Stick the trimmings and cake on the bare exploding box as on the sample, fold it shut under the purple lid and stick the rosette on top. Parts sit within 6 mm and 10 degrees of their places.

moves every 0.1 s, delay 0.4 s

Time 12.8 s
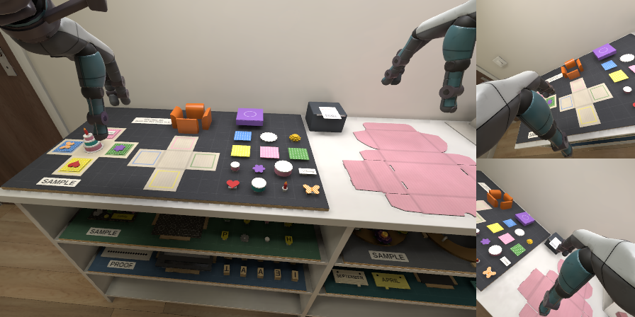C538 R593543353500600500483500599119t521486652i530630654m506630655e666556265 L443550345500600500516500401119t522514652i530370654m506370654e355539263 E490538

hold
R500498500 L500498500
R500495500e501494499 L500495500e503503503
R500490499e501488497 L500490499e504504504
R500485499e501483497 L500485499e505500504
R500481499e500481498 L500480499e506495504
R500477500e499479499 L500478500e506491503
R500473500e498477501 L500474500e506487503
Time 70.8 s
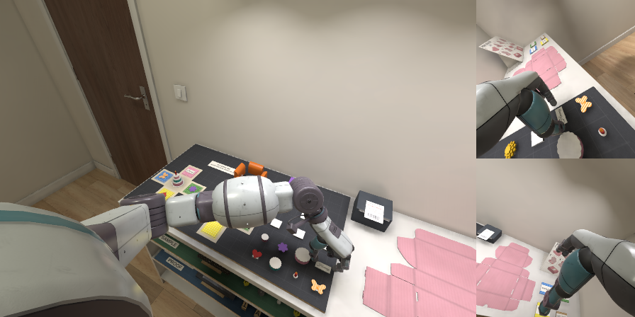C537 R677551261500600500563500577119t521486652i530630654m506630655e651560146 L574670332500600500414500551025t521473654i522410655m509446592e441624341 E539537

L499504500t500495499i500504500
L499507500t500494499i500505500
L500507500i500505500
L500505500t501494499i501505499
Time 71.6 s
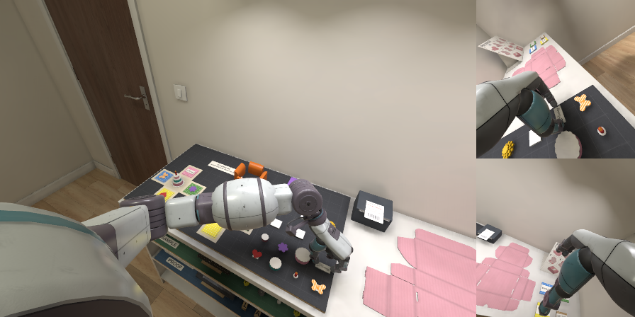C537 R677551261500600500563500577119t521486652i530630654m506630655e651560146 L574672333500600500414500551018t521468653i522415655m509446592e441625341 E539537

Lt500493499i501506498m500500496
Lt500503501i499495501m500500503
Lt500504501i499494501m500500503
Lt500499500i500499500m500500503
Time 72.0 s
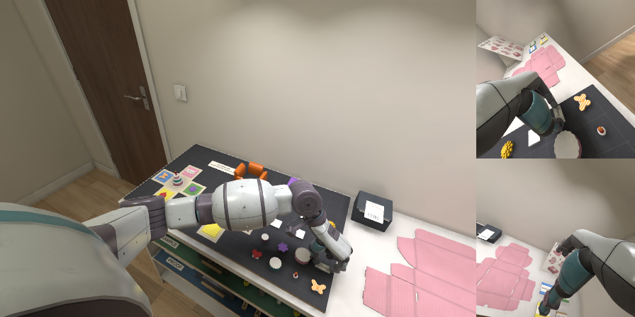C537 R677551261500600500563500577119t521486652i530630654m506630655e651560146 L574673333500600500414500551013t522466652i523419655m509446592e441625341 E539537

Lt501494499i501507499m500500498
Li501507499m500500496
Lt500494499
Lt500494499i500504499m500500496
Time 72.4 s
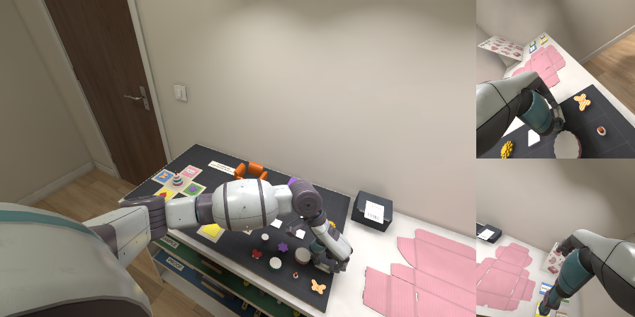C537 R677551261500600500563500577119t521486652i530630654m506630655e651560146 L574673333500600500414500551015t521466653i523416655m509446592e441625341 E539537

L500500500t500493499i500505499m500500496
L500499500t501492498i501506498m500500496
L500498500m500500496
L500494500
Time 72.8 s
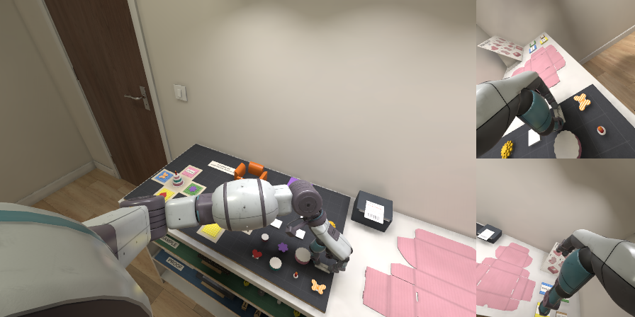C537 R677551261500600500563500577119t521486652i530630654m506630655e651560146 L574673333500600500414500551011t522465653i524421654m509446588e441625341 E539537

L499490501m500500497
L495485506
L489480512m500499498
L481476521
